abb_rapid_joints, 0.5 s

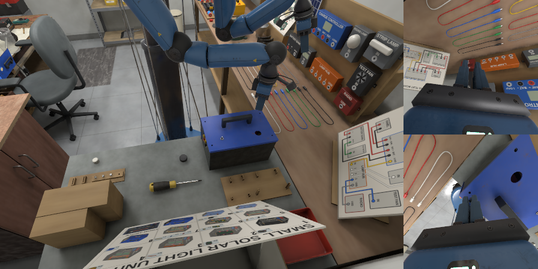R joints -44 27 71 0 -97 -167, 451 143 181, 0 0 -100, 52 -85 0, 8. L joints 35 -1 131 0 -108 0, 395 433 316, 31 21 -93, -57 82 0, 16. Torso joints 845. Base. Camera 811 -401 726, -53 37 -76, 58 81 -1
T_ROB_R: MoveAbsJ [-44.1,26.6,70.7,-0.1,-97.1,-167.4], vmax, fine, tool0;
T_ROB_R: g_MoveTo 7.6;
T_ROB_L: MoveAbsJ [34.8,-0.6,130.9,0.2,-108.2,0.2], vmax, fine, tool0;
T_ROB_L: g_MoveTo 15.6;
Set_torso [845.0];
Set_base [0.0,0.0,0.0];

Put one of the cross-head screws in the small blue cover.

T_ROB_R: MoveAbsJ [-44.0,28.2,65.9,-0.1,-93.9,-167.4], vmax, fine, tool0;
T_ROB_R: g_MoveTo 0.0;
Set_base [-0.1,-0.1,0.0];
